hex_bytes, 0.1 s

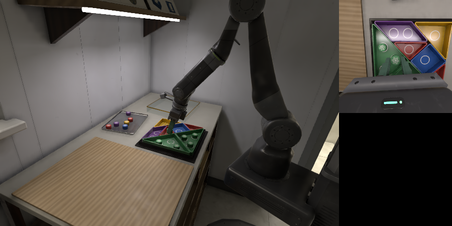R 31 463 816, -24 97 7, 28 0 96, 29. Base. Camera 548, 2 42 91, 100 -6 0

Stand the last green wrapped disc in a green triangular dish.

7CB7F3890800800800C62800800800
